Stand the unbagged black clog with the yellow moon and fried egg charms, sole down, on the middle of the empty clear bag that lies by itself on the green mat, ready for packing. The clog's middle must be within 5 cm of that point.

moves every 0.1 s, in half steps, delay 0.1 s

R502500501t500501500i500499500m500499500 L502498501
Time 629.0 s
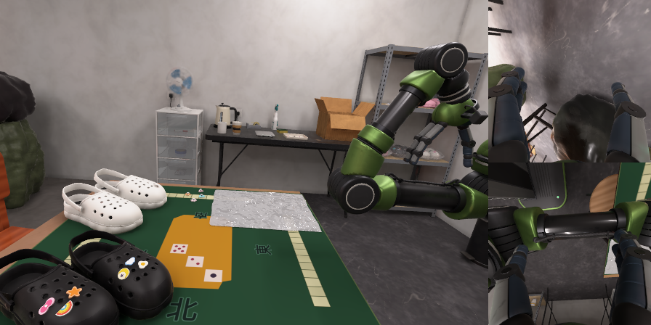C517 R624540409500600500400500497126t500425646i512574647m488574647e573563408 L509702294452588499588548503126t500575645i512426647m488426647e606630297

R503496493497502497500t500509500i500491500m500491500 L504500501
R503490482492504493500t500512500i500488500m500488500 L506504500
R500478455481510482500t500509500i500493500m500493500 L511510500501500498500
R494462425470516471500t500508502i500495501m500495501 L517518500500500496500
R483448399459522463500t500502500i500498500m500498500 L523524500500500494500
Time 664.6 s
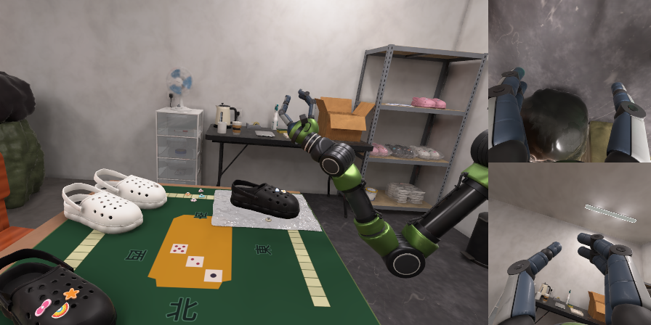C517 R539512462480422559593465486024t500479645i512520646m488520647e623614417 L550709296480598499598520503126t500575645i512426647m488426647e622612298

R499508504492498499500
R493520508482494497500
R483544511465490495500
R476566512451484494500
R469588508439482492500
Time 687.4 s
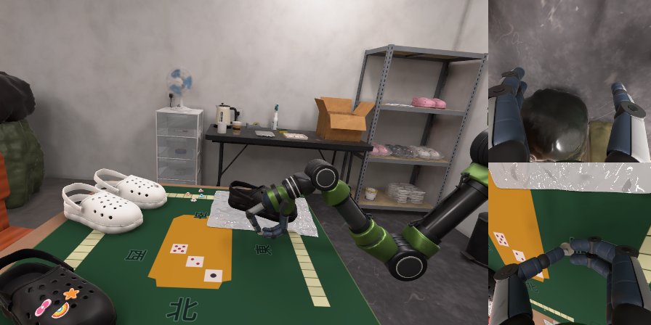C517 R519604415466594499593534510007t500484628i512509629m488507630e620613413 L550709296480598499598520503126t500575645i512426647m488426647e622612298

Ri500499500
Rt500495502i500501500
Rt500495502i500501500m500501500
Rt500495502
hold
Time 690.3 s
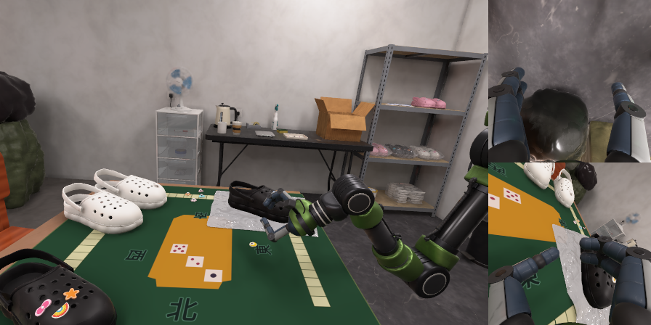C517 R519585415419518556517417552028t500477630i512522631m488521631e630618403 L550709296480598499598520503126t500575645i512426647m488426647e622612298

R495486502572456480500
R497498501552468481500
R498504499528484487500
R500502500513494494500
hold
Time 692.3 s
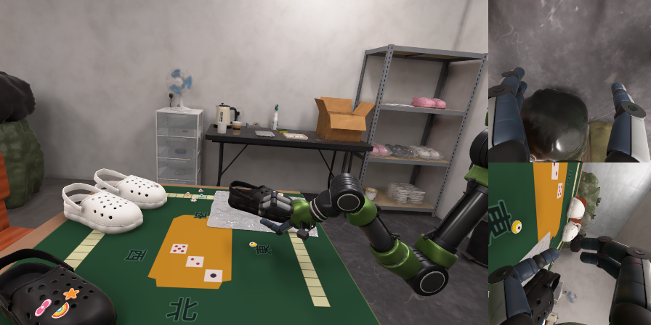C517 R516590415404522515473410465028t500477630i512522631m488521631e630618406 L550709296480598499598520503126t500575645i512426647m488426647e622612298

R497530503562442444500
R497528503559442441500
R496528500555442440500
R496526500550440436500
R494526500545442432500
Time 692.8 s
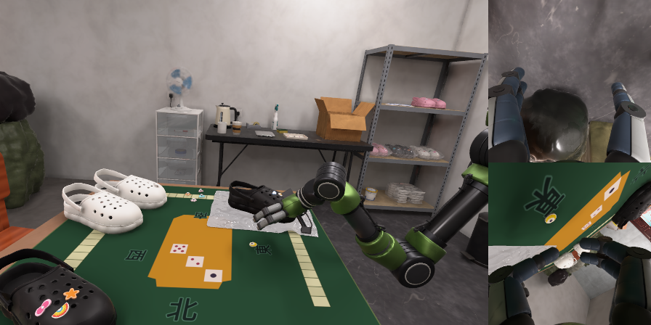C517 R515598415420560494471453417028t500477630i512522631m488521631e620613407 L550709296480598499598520503126t500575645i512426647m488426647e622612298

R494524500539442425500
R492524499534444423500
R492518499527450423500
R494516500521456429500
R498510499515468444500
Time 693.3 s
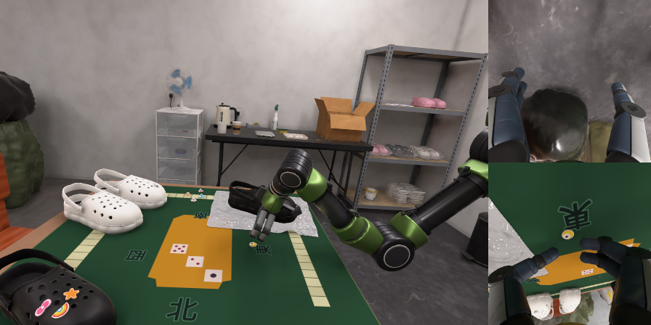C517 R514605415470595491497490401028t500477630i512522631m488521631e602599406 L550709296480598499598520503126t500575645i512426647m488426647e622612298

R501506498509480460500
R501502498506490479500
hold
hold
hold
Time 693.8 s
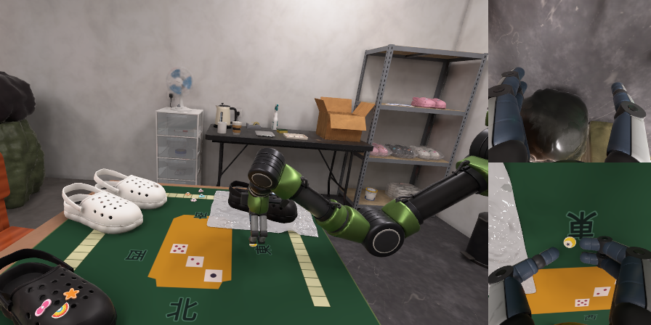C517 R514607415501600496510496401028t500477630i512522631m488521631e593589405 L550709296480598499598520503126t500575645i512426647m488426647e622612298

R502508501
R502518501
R500526500
R500526500
R500516500
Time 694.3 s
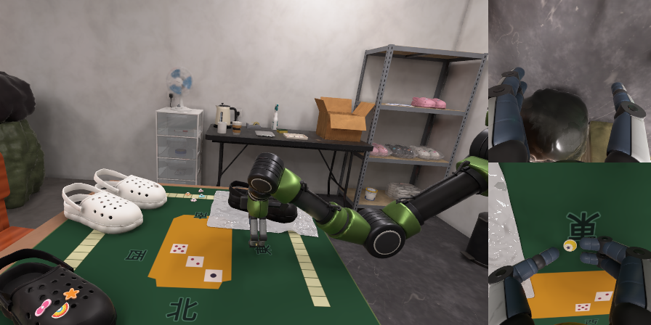C517 R514610415500600496510496401028t500477630i512522631m488521631e594590405 L550709296480598499598520503126t500575645i512426647m488426647e622612298

hold
R502500501
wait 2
R502500501
R502502501
hold
R503504499
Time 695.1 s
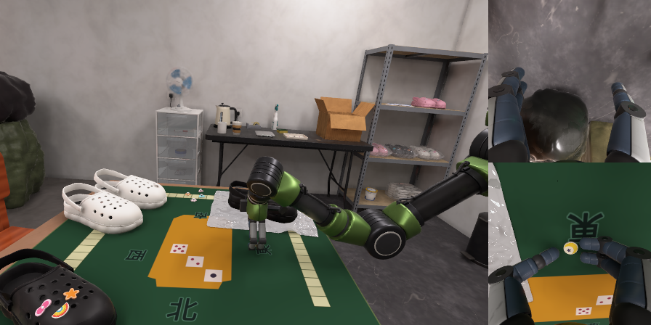C517 R514612415500600496510496401028t500477630i512522631m488521631e595591405 L550709296480598499598520503126t500575645i512426647m488426647e622612298

R503504499
R503504499
R502498501
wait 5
Rt500503500i500498500m500497500
Rt500505500i500495500m500495500
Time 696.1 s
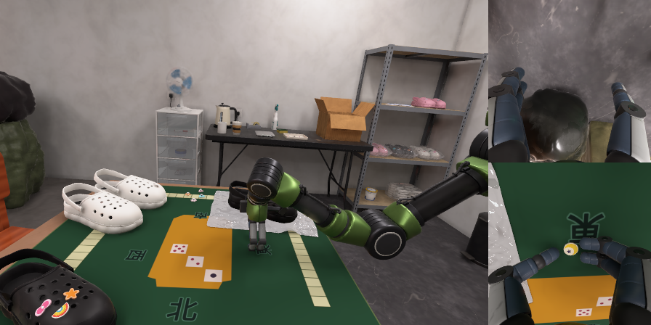C517 R514613415500600496510496401027t500477630i512522631m488521631e595591405 L550709296480598499598520503126t500575645i512426647m488426647e622612298

Rt500505500m500495500
Rt500505500i500495500m500495500
Rt500505500i500495500m500495500
Rt500505500i500495500m500495500
Rt500505500i500495500m500495500
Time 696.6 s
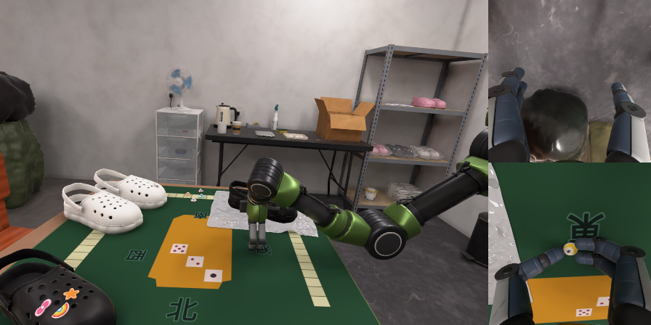C517 R514613415500600496510496401013t500485630i512515631m488514631e595591405 L550709296480598499598520503126t500575645i512426647m488426647e622612298

Rt500500499i500495500m500500499
R503498499t500501499i500500499m500499499
Rt500503497i500499498m500498498
Rt500502499i500501499m500498499
Rt500503499
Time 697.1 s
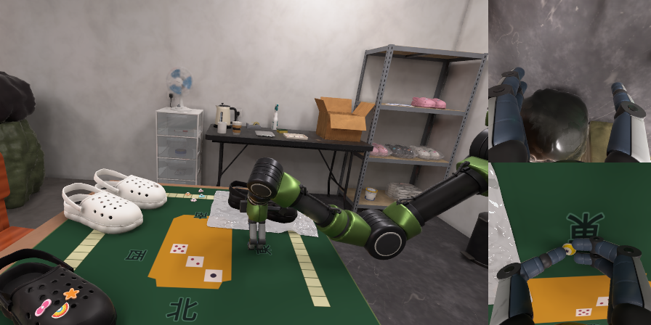C517 R514613415500600496510496401009t500487629i512512630m488513631e595591405 L550709296480598499598520503126t500575645i512426647m488426647e622612298

hold
Rt500502499i500499500
hold
hold
R502496501
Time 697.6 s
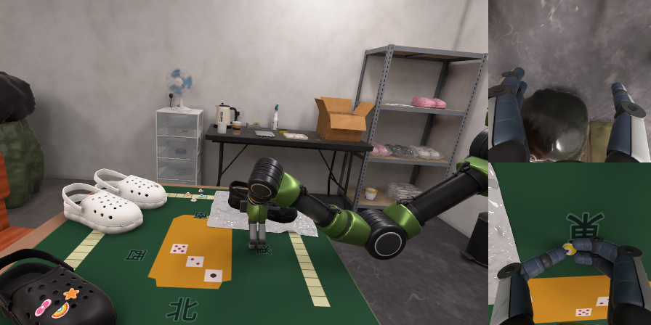C517 R514613415500600496510496401009t500487629i512512630m488513631e595592405 L550709296480598499598520503126t500575645i512426647m488426647e622612298

R502492501
R502486501m500497499
R502484501
R500480500
R500480500499502502500
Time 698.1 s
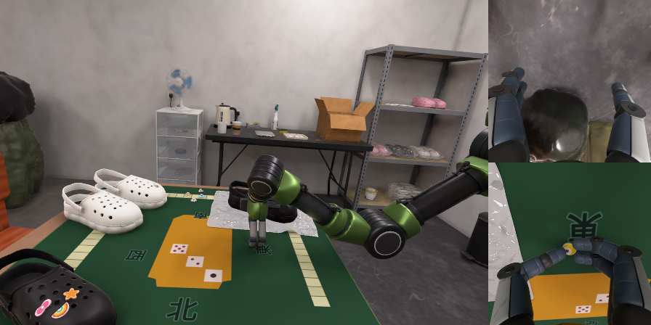C517 R514611415500600496510496401009t500487629i512512630m488513631e594591405 L550709296480598499598520503126t500575645i512426647m488426647e622612298

R502480501498506510500
R504482500495512524500i500498499
R508476501490526543500t500503499
R510466502485538561500
R512456502479550571500
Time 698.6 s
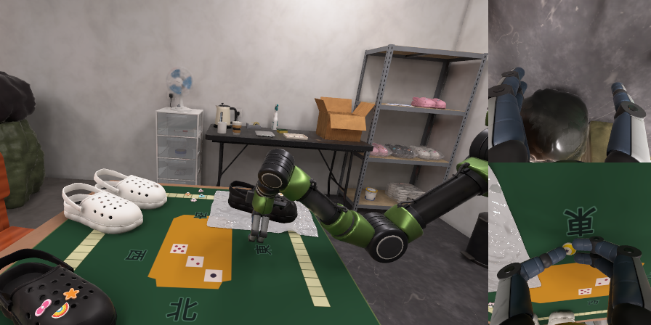C517 R514606415482598493501493400009t500487629i512512630m488513631e597594405 L550709296480598499598520503126t500575645i512426647m488426647e622612298

R510450502473556575500
R510446502468560573500m500497498
R510444502464562572500
R512442502459564568500
R511442504455564566500
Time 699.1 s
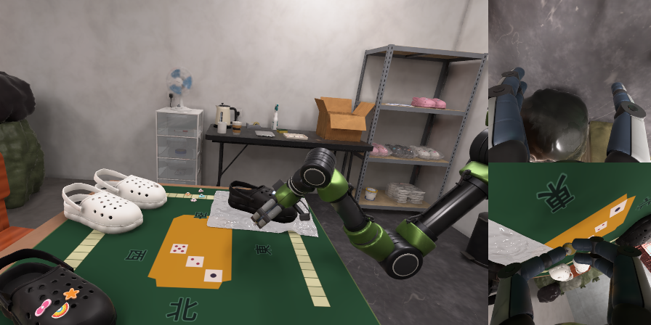C517 R515594415429570495469463412009t500487630i512512630m488513630e611607406 L550709296480598499598520503126t500575645i512426647m488426647e622612298

R510440506452564563500
R512440509449564560500
R514438509446564558500
R515438512442564557500
R515442516441562553500
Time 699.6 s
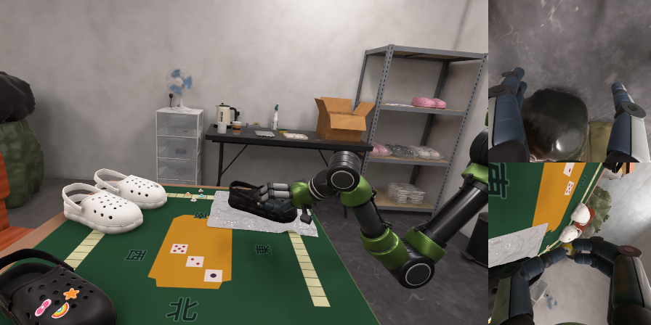C517 R516580417407532518463419453009t500487630i512512630m488513630e619612405 L550709296480598499598520503126t500575645i512426647m488426647e622612298

R516448519444558547500
R513458518456546537500
R510472512468532526500
R507486509482516514500
hold
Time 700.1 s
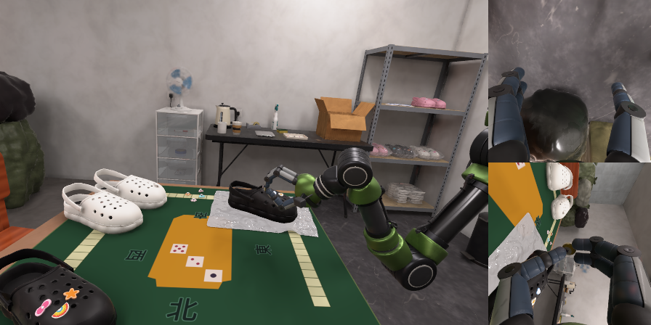C517 R519570421412514545483402497009t500487630i512512630m488513630e619612403 L550709296480598499598520503126t500575645i512426647m488426647e622612298

hold
R502498501
hold
R502496501500502500500
R504494501497506503500
R505490504491512507500
R510486512479522516500
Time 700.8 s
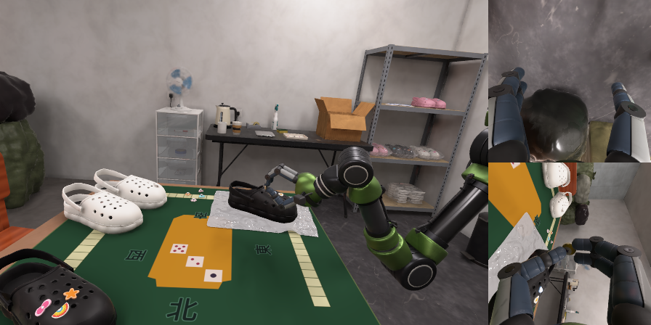C517 R519570422412514546483401499009t500487630i512512630m488513630e619612403 L550709296480598499598520503126t500575645i512426647m488426647e622612298

R513484522468534522500
R519486533455546528500
R522492543447556531500
R522502549441562531500
R520512548439564530500
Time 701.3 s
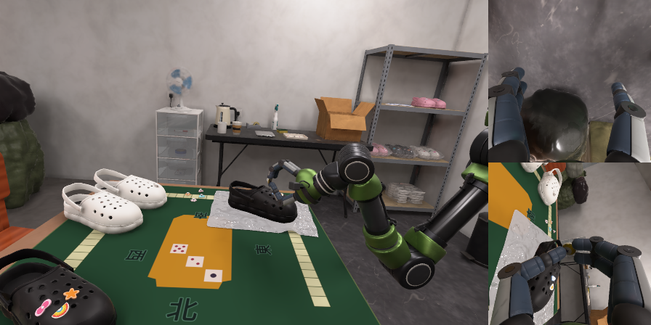C517 R523567428425515565504404526009t500487630i512512630m488513630e617611403 L550709296480598499598520503126t500575645i512426647m488426647e622612298

R518518548438566528500
R516524547439568526500
R513528545439570524500
R511532543440572522500
R510534540443574521500
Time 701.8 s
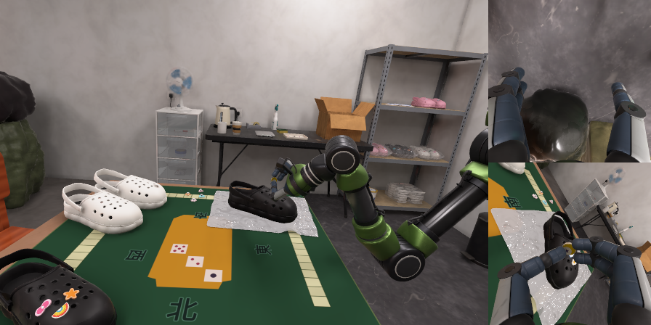C517 R527572439459538583545429554009t500487630i512512630m488513630e611607406 L550709296480598499598520503126t500575645i512426647m488426647e622612298

R508536540443574519500
R507538537444574517500
R507536537447574516500
R507534533454568514500
R505528526462558511500
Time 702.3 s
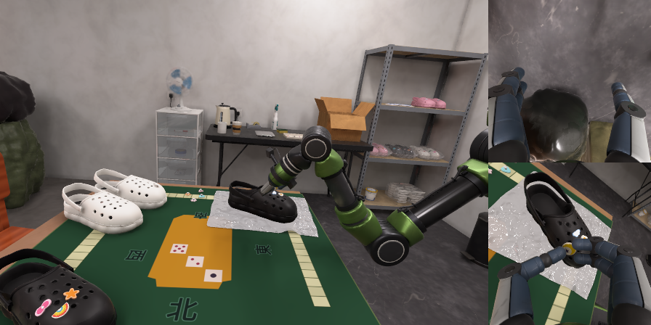C517 R529581447498569572582460541009t500487630i512512630m488513630e603600412 L550709296480598499598520503126t500575645i512426647m488426647e622612298

R504520519471542508500
R504512512481528506500
R502506505490514503500
R504502501497506501500
hold
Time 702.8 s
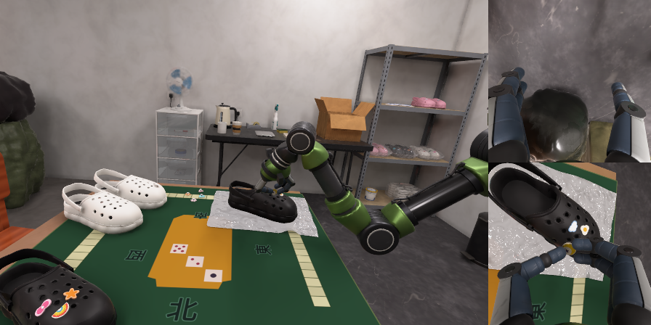C517 R530587451513583554594472520009t500487630i512512630m488513630e600597418 L550709296480598499598520503126t500575645i512426647m488426647e622612298

hold
hold
R502500501
R501506503497500501500
R502514507493498506500
R505520510490496509500
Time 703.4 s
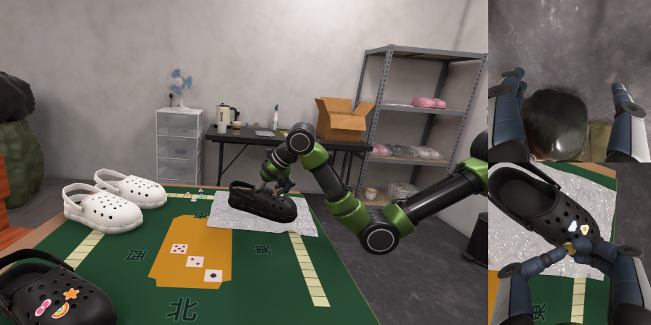C517 R531587451513583553594473519009t500487630i512512630m488513630e600597418 L550709296480598499598520503126t500575645i512426647m488426647e622612298

R506522511489494511500
R506522511492496510500
R505518510495498507500
R503514508
hold
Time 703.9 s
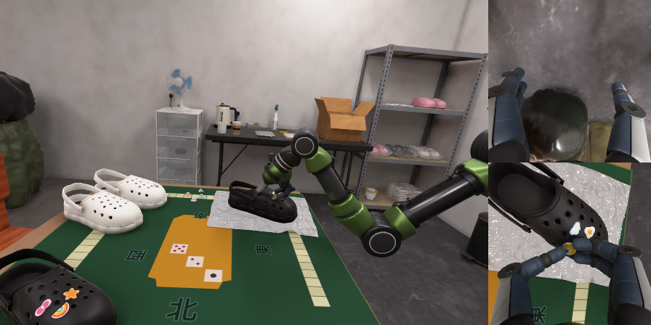C517 R531592454506587548595480523009t500487630i512512630m488513630e604601420 L550709296480598499598520503126t500575645i512426647m488426647e622612298

hold
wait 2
R504502501
R505504504
R506504507
R506504507
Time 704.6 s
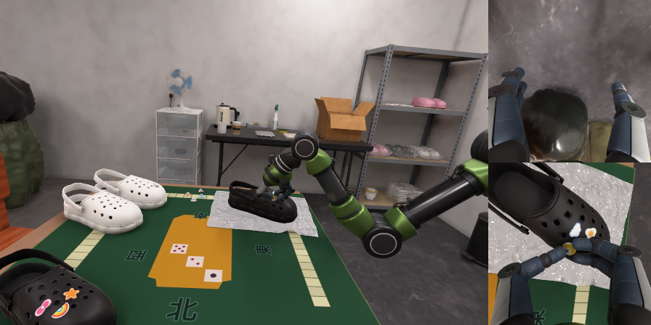C517 R531594455506587548595481523009t500487630i512512630m488513630e606602421 L550709296480598499598520503126t500575645i512426647m488426647e622612298

Ri500498499m500498500
R504504501i500499499m500499501
R500498500i500498499
hold
Rm500498499
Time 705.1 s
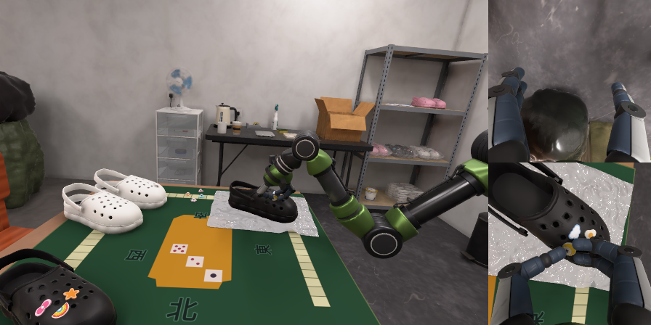C517 R532594455506587548595481523008t500487629i512512630m488512631e606602421 L550709296480598499598520503126t500575645i512426647m488426647e622612298

R503498499
hold
hold
R504500500t500502499
hold
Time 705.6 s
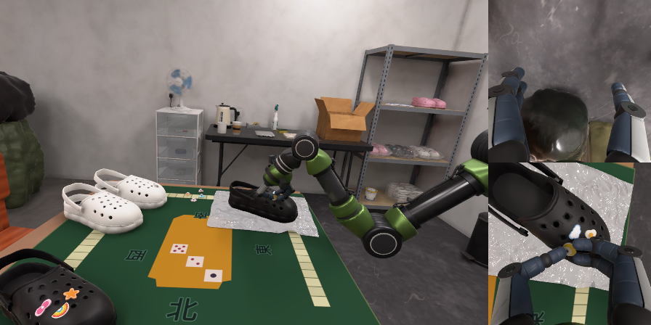C517 R532594455506587548595481523008t500487629i512512630m488512630e606602421 L550709296480598499598520503126t500575645i512426647m488426647e622612298

R504500500
hold
R502502501
hold
R502502501
hold
Rt500503498i500497498
Rm500498499
Ri500496498
hold
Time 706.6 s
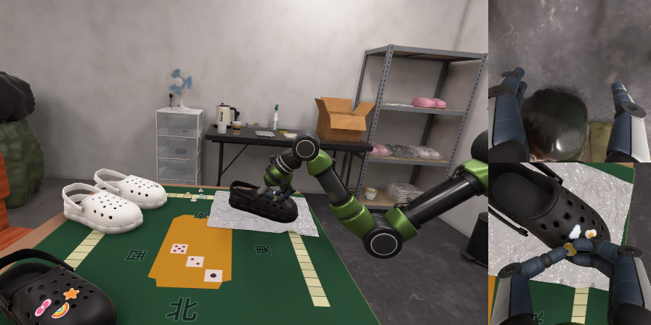C517 R532594455506587548595481523008t500487629i512512629m488511630e606602421 L550709296480598499598520503126t500575645i512426647m488426647e622612298

R502498501t500503499
R502496501
R504496500
Rt500502499i500497499m500499500
hold
Ri500498499
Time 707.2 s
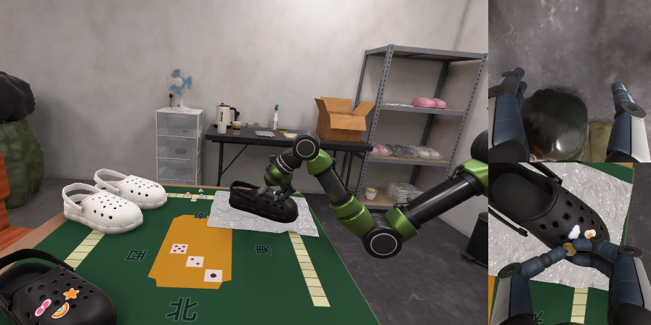C517 R532594455506587548595481523008t500487630i512512629m488511630e606602421 L550709296480598499598520503126t500575645i512426647m488426647e622612298

R503500499
hold
hold
R503500499
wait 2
Rt500501500i500499500
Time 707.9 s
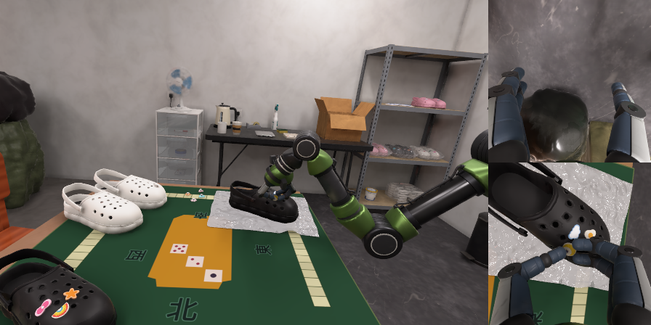C517 R532594455506587548595481523008t500487630i512512630m488511630e606603421 L550709296480598499598520503126t500575645i512426647m488426647e622612298

Rt500500501i500499500m500499500
Rt500498500i500502500m500502500
Rt500497500i500503500m500503500
Rt500496500i500504500m500504500
Rm500504500
Rt500498500i500501500
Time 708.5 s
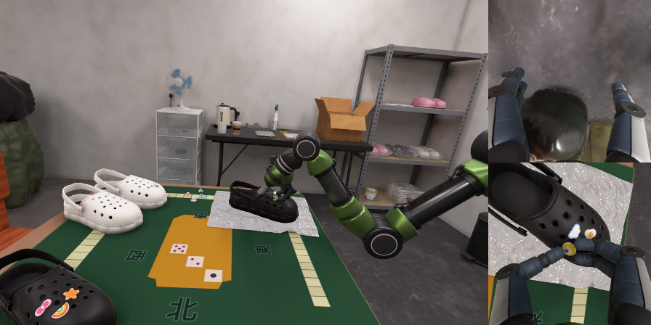C517 R532594455506587548595481523014t500484630i512515630m488514630e606603421 L550709296480598499598520503126t500575645i512426647m488426647e622612298

hold
hold
Ri500501501
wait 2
R501494498
R502490494
R503484493
R505484493
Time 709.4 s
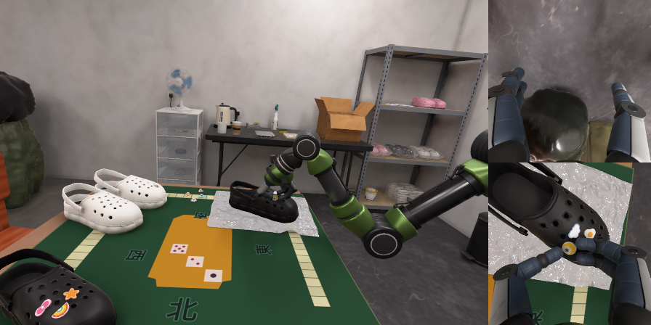C517 R532593455506587548595481523017t500482630i512516631m488516630e606602421 L550709296480598499598520503126t500575645i512426647m488426647e622612298

R510486497
R515490501
R519494505
R521496508
R514500508
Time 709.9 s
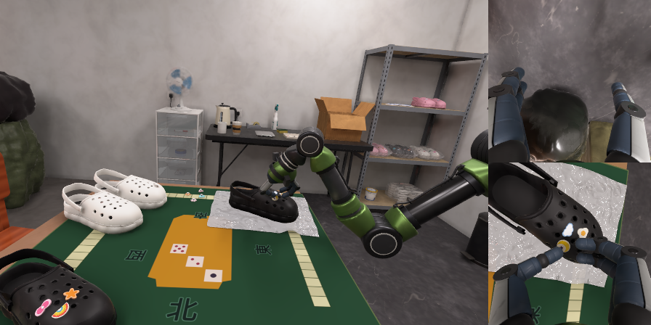C517 R535591455506587548595481523017t500482630i512516631m488516630e606602421 L550709296480598499598520503126t500575645i512426647m488426647e622612298

hold
hold
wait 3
R503500499
hold
R502502501
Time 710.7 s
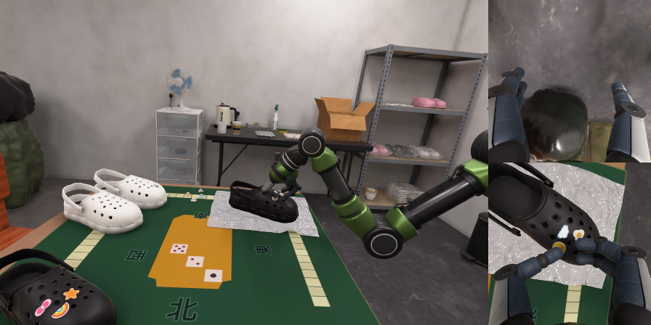C517 R536591456506587548595481523017t500482630i512516631m488516630e607603422 L550709296480598499598520503126t500575645i512426647m488426647e622612298

hold
hold
R503500499
R503500499
R503502499
hold
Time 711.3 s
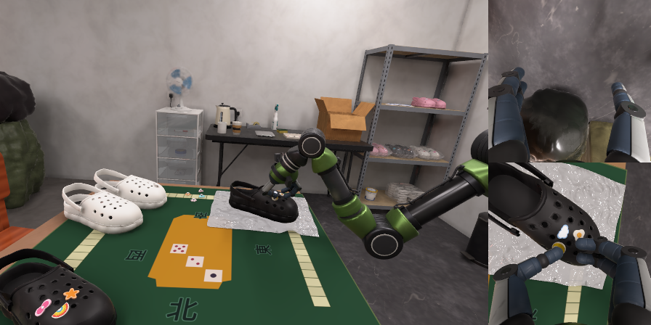C517 R536592456506587548595481523017t500482630i512516631m488516630e607603422 L550709296480598499598520503126t500575645i512426647m488426647e622612298

hold
R502500501
R502502501
hold
R502502501
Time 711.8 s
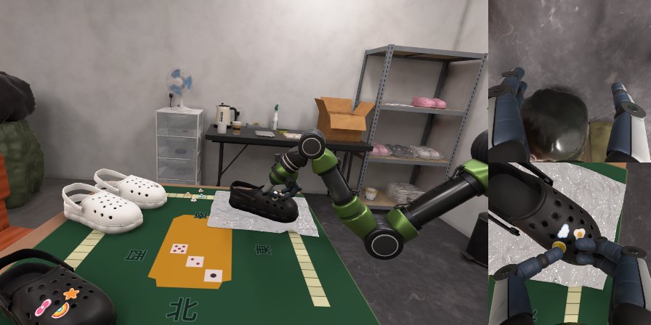C517 R536593456506587548595481523017t500483629i512516631m488516630e608603422 L550709296480598499598520503126t500575645i512426647m488426647e622612298

R502502501
R502502501
R502502501
R502502501t500499500
R502504501
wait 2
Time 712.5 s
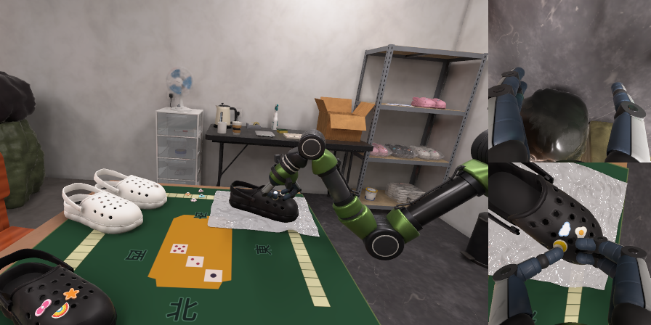C517 R536593456506587548595481523016t500483629i512516631m488516630e608604422 L550709296480598499598520503126t500575645i512426647m488426647e622612298

hold
Rt500499501
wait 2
Rt500499501
R501496498
R500492496t500499501
R498486493t500499501
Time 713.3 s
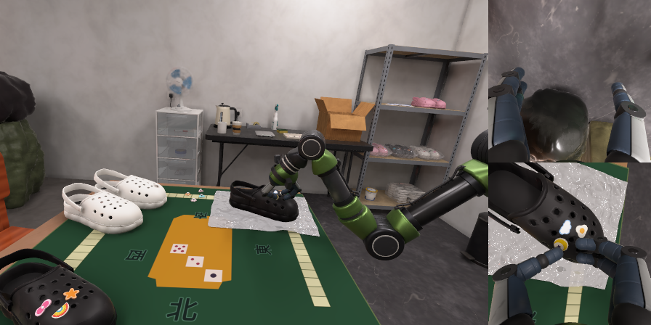C517 R536593456506587548595481523017t500482629i512516631m488516630e608604421 L550709296480598499598520503126t500575645i512426647m488426647e622612298

R496478488
R495472485t500501500
R495474485
R497480490
hold
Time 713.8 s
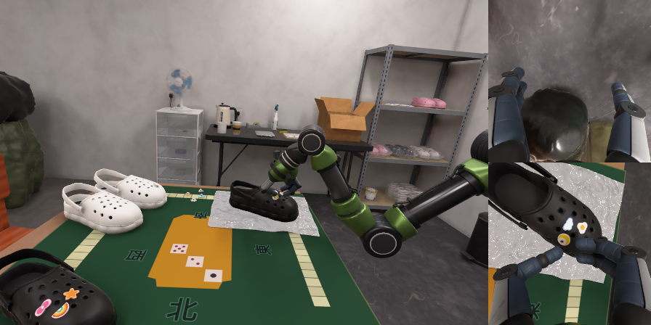C517 R535589453506587548595480523017t500482630i512516631m488516630e605602421 L550709296480598499598520503126t500575645i512426647m488426647e622612298

hold
hold
R503496499t500497499i500503500m500503500
Rt500488499i500511500m500512500
R503492499t500481506i500519506m500520506
R503490499497500501500t500476516i500521515m500521515
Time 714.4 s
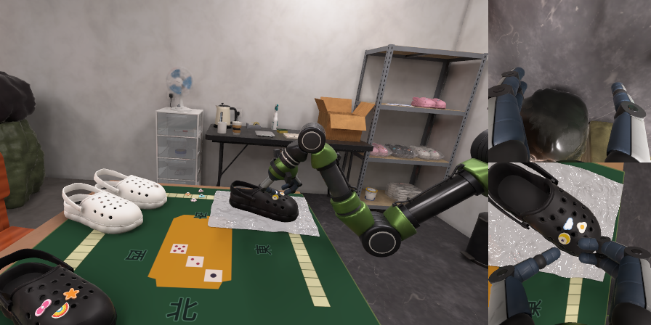C517 R535588453506587548595481523037t500472631i512526632m488526632e604601421 L550709296480598499598520503126t500575645i512426647m488426647e622612298

R504488500495500502500t500474515i500523514m500523514
R507488503492502503500t500477509i500523509m500523509
R511486504490502505500i500517503
R513484505486504508500t500493500m500510501
R516484504481504510500m500504500
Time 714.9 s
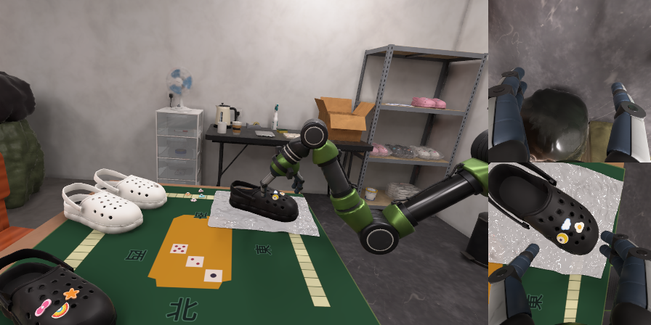C517 R536585453504590544596484523096t500443646i512556647m488556647e603600422 L550709296480598499598520503126t500575645i512426647m488426647e622612298

R518486505477506510500
R521488506473506513500
R523490507471508515500
R523492507468508516500
R525494507468508516500
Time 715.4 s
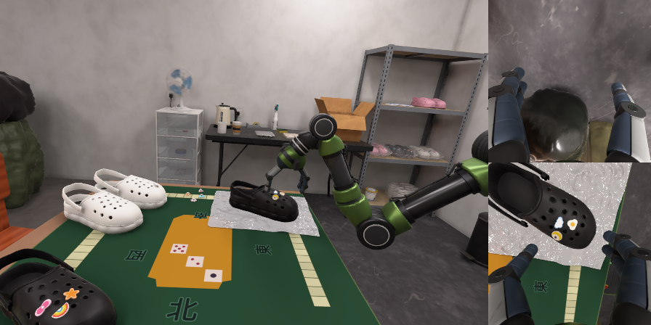C517 R539583454497596526598498520100t500441645i512558647m488558647e605600428 L550709296480598499598520503126t500575645i512426647m488426647e622612298

R525496507468506516500
R525500507471506515500
R523502507474506512500
R521506506479506509500
R518510503485504507500
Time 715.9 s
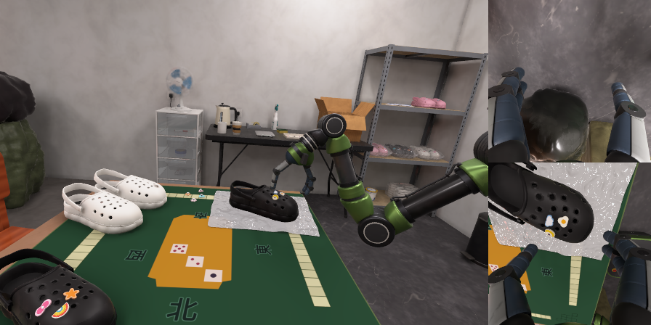C517 R544583455486599505598513514100t500441645i512558647m488558647e611603435 L550709296480598499598520503126t500575645i512426647m488426647e622612298

R514510503489502506500
R510512502
R508512501
R506510500
R504508500
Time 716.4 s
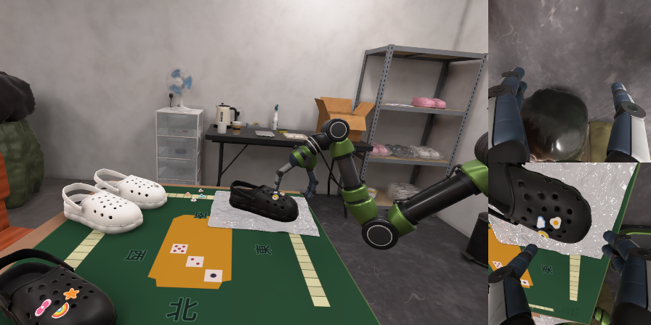C517 R547586456483599498598517512100t500441645i512558647m488558647e616606437 L550709296480598499598520503126t500575645i512426647m488426647e622612298

R503506499
hold
hold
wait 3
R502502501
R502506501
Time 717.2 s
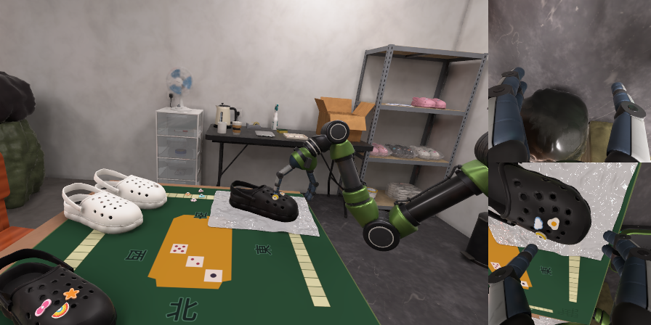C517 R547587456483599498598517512100t500441645i512558647m488558647e617607436 L550709296480598499598520503126t500575645i512426647m488426647e622612298

R502510501
R502510501
R501512503
R501512503
R501512503
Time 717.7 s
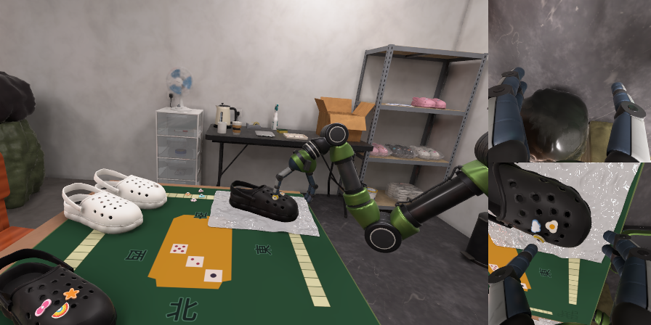C517 R547590456483599499598517512100t500441645i512558647m488558647e618608436 L550709296480598499598520503126t500575645i512426647m488426647e622612298

R502510501
R502508501
hold
R502502501
R502502501
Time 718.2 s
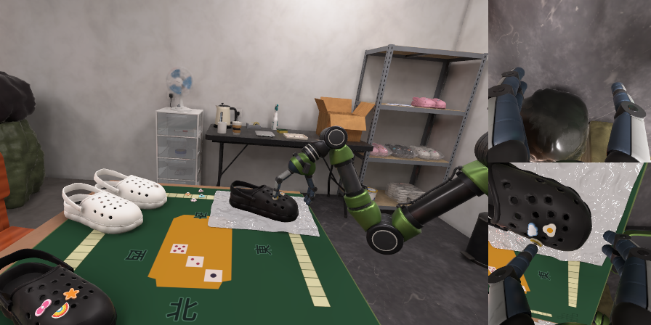C517 R546592457483599498598517512100t500441645i512558647m488558647e619609435 L550709296480598499598520503126t500575645i512426647m488426647e622612298

hold
R503502499
R503502499
R504502501
R504502501
